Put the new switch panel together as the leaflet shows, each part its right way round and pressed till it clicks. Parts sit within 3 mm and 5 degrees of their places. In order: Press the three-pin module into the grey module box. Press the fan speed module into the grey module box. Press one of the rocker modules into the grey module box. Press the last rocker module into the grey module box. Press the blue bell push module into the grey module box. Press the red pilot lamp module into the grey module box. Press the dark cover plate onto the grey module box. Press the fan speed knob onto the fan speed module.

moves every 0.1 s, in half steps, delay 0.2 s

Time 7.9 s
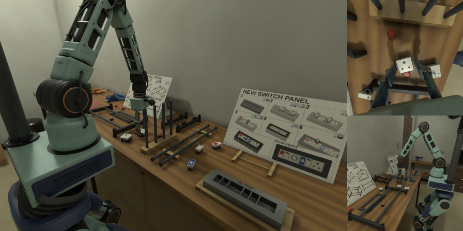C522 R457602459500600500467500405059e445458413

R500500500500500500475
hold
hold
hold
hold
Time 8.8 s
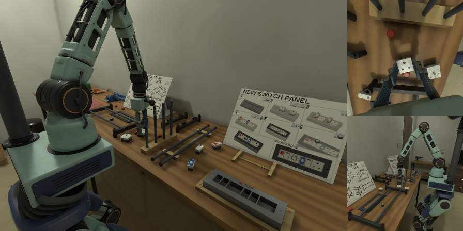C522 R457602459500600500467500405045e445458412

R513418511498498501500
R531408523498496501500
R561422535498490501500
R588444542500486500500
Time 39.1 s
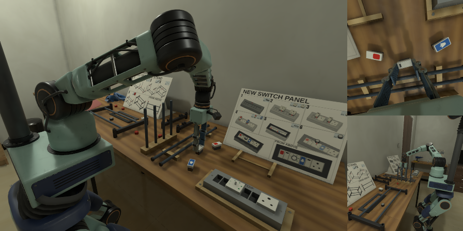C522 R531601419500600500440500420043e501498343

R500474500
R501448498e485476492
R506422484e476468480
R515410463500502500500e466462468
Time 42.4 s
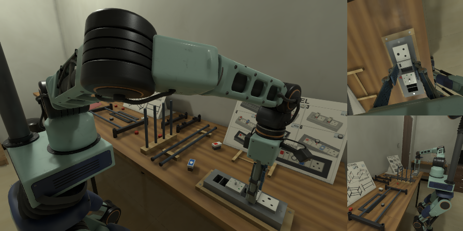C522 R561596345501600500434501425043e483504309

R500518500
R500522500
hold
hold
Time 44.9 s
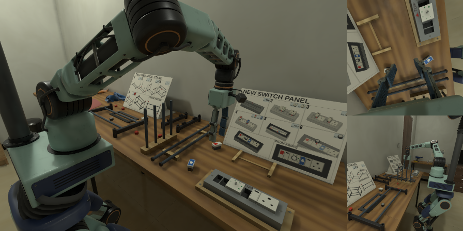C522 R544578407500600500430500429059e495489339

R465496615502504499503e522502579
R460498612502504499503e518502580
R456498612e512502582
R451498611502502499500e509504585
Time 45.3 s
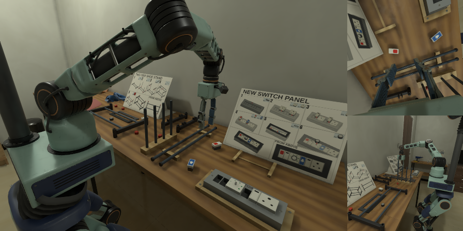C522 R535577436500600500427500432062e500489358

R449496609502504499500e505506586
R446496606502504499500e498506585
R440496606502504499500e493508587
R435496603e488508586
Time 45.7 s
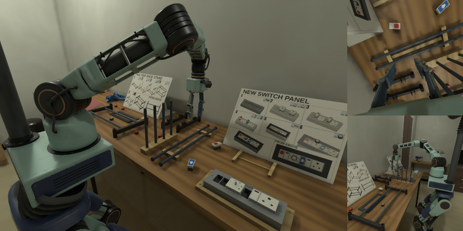C522 R526576457500600500426500433062e501490377

R432496599500504500503e484508585
R427498597502504499503e479508582
R421498590502504499500e475506577
R410496574e472500566
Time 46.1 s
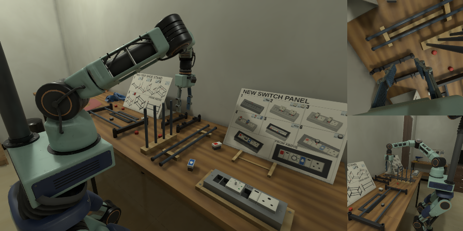C522 R511575480499600500423499436065e497492397

R399496563502502499500e468494556
R389498543502504499500e468486542
R385498525e471482531
R382500516500504500500e472482526
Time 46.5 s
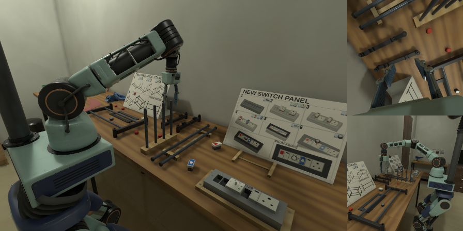C522 R487575497500600500422500438065e490491410

R383506511500504500500e471486529
R392514523e467498540
R411520539e466512551
R442530537e475522546
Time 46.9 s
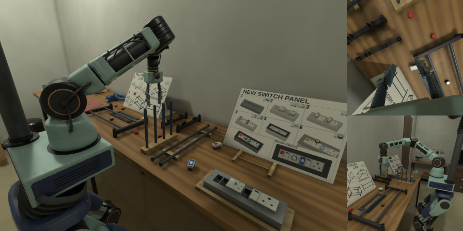C522 R462576501500600501420501440065e483488417

R475536523
R495522512
hold
hold
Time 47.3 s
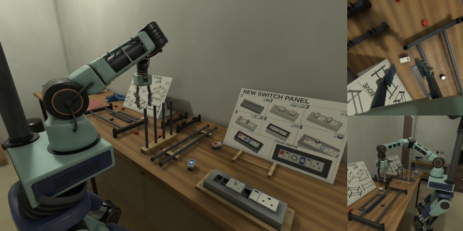C522 R454582507500600500420500440065e479492425

hold
hold
hold
R501520502500502500493
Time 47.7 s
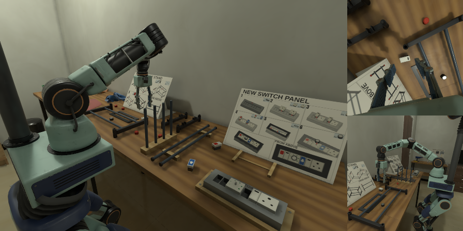C522 R454582507500600501420500440065e480492425

R501540502500504500492
R501548502
R501546502e506526513
R500546500e507526511
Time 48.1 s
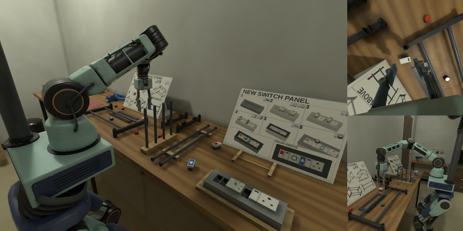C522 R454591507500600500419500441058e480495426

R500544500500500500500e505522509
R500538500e501518510
R500532500e502516508
R500520500
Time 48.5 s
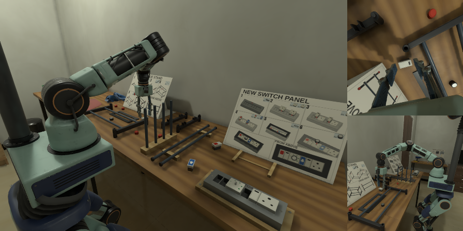C522 R454600507500600500419500441057e481500428

hold
hold
hold
hold
R500500500500500500475
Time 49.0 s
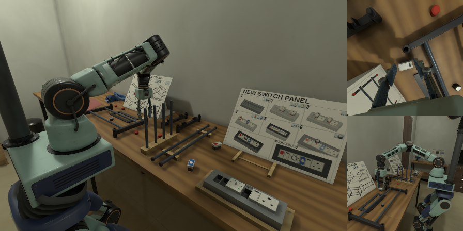C522 R454601507500600500419500441057e481501429

hold
hold
hold
hold
hold
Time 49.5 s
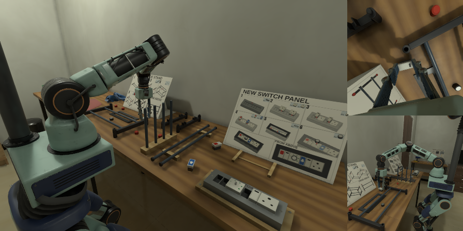C522 R454601507500600500419500441044e481501429

R500484500
R500458500
R499426498e494466485
R501400496e494456477
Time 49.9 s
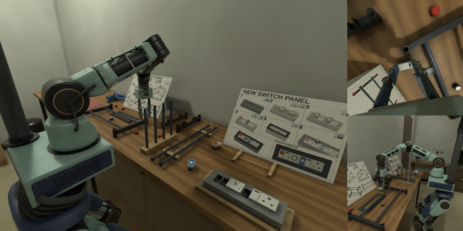C522 R454599507500600500419500441043e481499428

R521400478498494501500e506454461
R552424448498484501500e526458437
R582460434498468501500e545476423
R603486439498448501500e552500426
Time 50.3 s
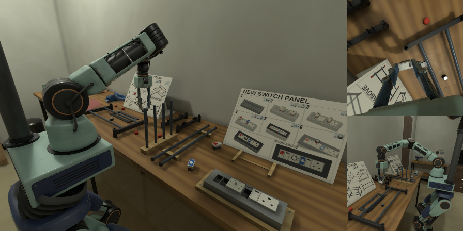C522 R457579504500600501421500438043e483489419

R610500447498436501500e553518436
R613504452498430501500e550524439
R615502450500430500500e543524438
R614502446500430500500e539526438
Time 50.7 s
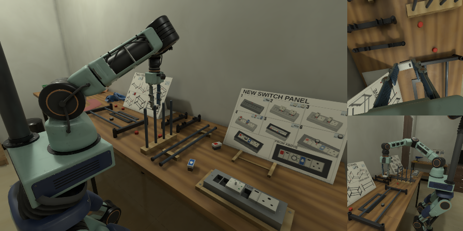C522 R483575489500600501458500409043e494491403

R608500439500430500500e535524437
R603500430500430500500e532522433
R597502424499430498500e528520428
R589502418499430498500e523520425
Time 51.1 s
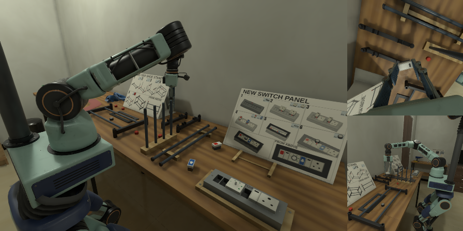C522 R504576478499600501504501400043e502496388

R581500409498430501500e518518421
R575500403498430501500e512516416
R567500397500430500500e507516411
R559502391500430500500e501516406
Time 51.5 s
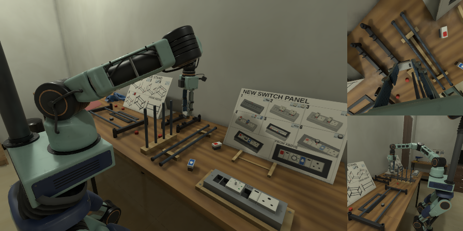C522 R525576456500600500559501419043e506501370

R548500387498430501500e495516406
R539502384498430501500e489514406
R531502379500430500500e479512400
R523500380500430500500e473516402
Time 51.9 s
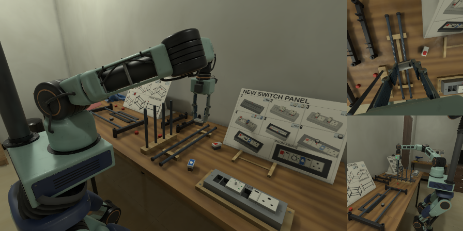C522 R535576434500600501589500455043e505504348

R514500378498430501500e468518405
R506500376498430501500e462520407
R500502378498430501500e454520407
R497502374498428501500e446520409
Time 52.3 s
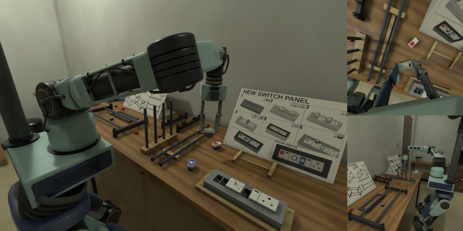C522 R540576404500600501599499513043e498508326

R497502376499430502500e444520418
R500502378499434502500e442522425
R509514388500446500500e448528438
R520538399498462501500e460534453
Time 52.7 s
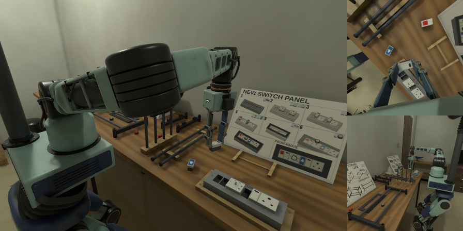C522 R539576376500600501579499561043e485513307

R522552430498480501500e481534474
R512554470498492501500
R503540495
R501520502
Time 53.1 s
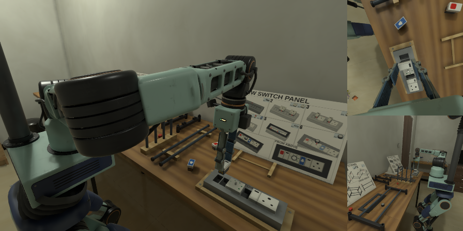C522 R543586360499600501567500574043e479521300

hold
hold
hold
hold
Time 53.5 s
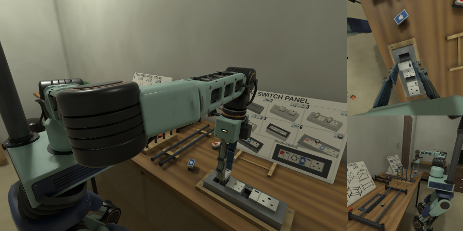C522 R543589360500600500567500575043e479521300

R501502502
R501506502
R501512502
R500518500
R502522499
R500524500
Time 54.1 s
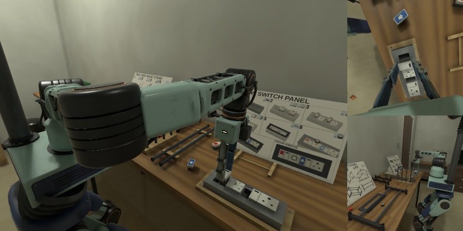C522 R543591361500600500567500575043e480522300

R500524500
R498524501
R500518500
R500520500
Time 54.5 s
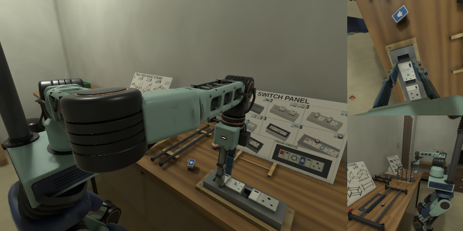C522 R543595361500600500567500575043e480523300

R500516500
R500518500
R500520500
hold
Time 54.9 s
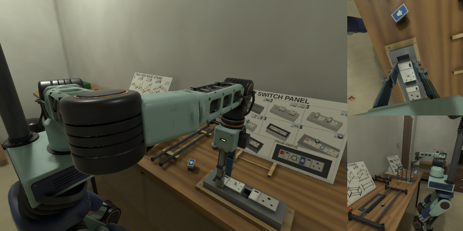C522 R543596361501600500567499575043e480524300

hold
R500510500
R500502500499500502513
R500500500
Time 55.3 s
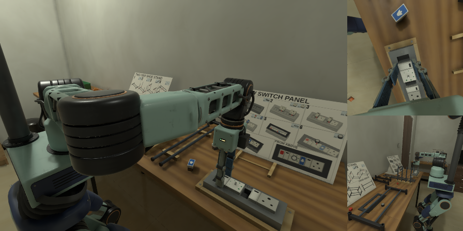C522 R543596361501600500567499575044e479524299

hold
hold
R500494500
R501472502
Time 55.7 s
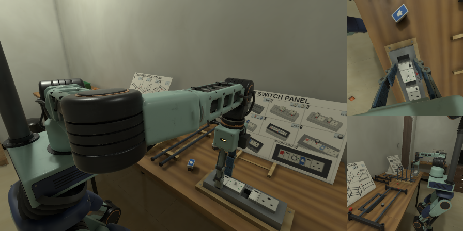C522 R543596361500600500567500575056e480523300

R497446505500498500503e499478502
R477434529500486500500e502472508
R453438556501476502505e505468511
R435462580501468502500e515480519
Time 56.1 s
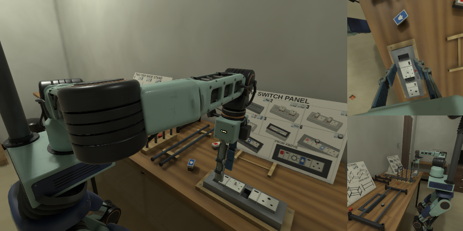C522 R541586363500600500564500577059e480519300

R425492591501464502503e523492523
R425518589499466502500e531502529
R431532581501470502500e534510532
R454542552501482502500e524520518
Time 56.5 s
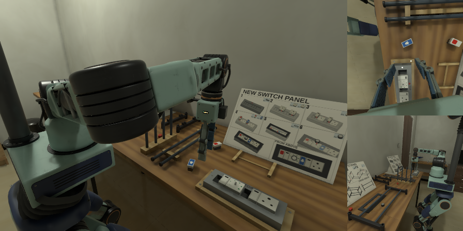C522 R526582382500600499542501591066e484516305

R478542525
R494528508
R499510502502500501500
hold
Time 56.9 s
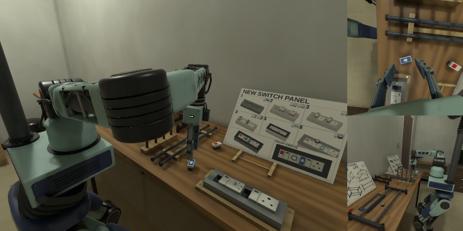C522 R519590390499600499535501594066e488519309

hold
hold
Re493454506
Re485410514
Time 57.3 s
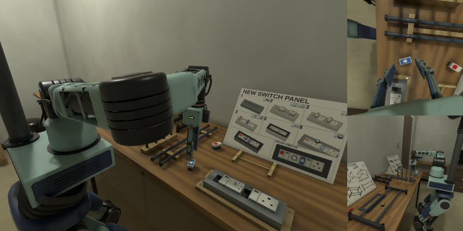C522 R519590390499600500535500594066e488519308

Re480392524
Re477398531
Re477406537
R499500498e477408544
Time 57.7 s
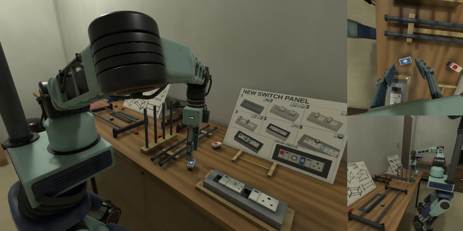C522 R519591390499600500534501594066e484498313

Re476414550
R500498500501502502500e475422554
R500498500e476428558
Re476436558
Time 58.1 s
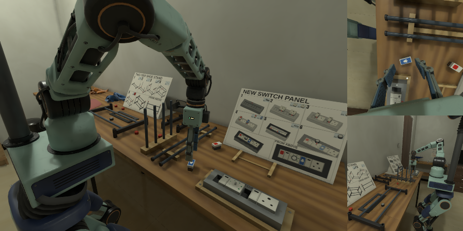C522 R519591390499600500535501594066e479480324

Re477442560
Re477450560
Re479456560
Re481462559
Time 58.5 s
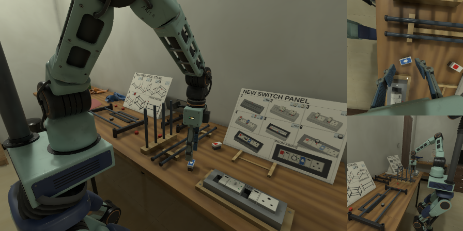C522 R519591390498600500535501594066e474467338

R502498499e480466557
Re482472555
Re483476552
R500500500499500498500e485480550
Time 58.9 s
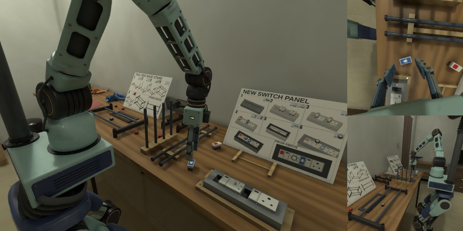C522 R519590390498600500534501594066e471460350

Re489486534
hold
R500500500
hold
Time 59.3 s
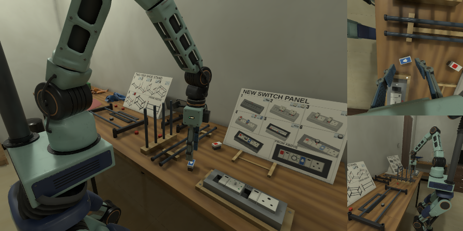C522 R519590390499600499534501594066e468457358

hold
R501514502502500499493
R499530502502498499491
R499538502
R501534502499498498500
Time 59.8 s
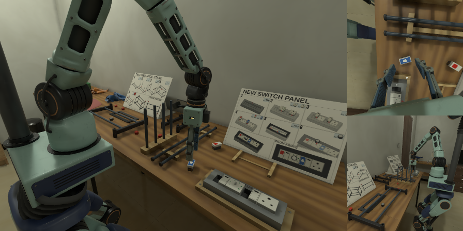C522 R519592390499600500534500594066e471458357

R500530500
R498524501
R500514500
hold
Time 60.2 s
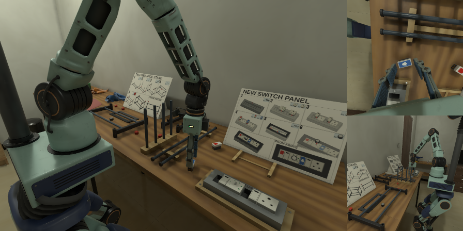C522 R519600390500600500533500594057e475461358

hold
hold
R500500500500500500475
hold
hold
